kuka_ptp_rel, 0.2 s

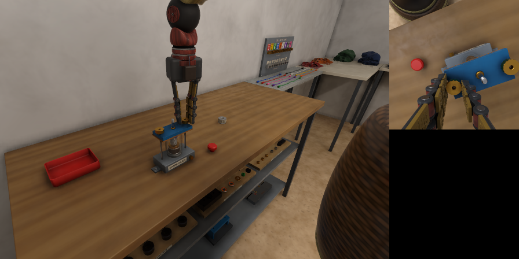R joints -27 26 32 88 0 33 -149, 549 266 149, 0 0 -100, 6 100 0, 24. Torso joints 380. Camera 52 501 409, 77 -42 -49, -47 -88 1

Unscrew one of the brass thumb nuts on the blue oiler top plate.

PTP_REL {A1 0.01, A2 -0.07, A3 0.05, A4 0.03, A5 0.11, A6 -0.05, A7 -13.00}
GRIP(33.7)
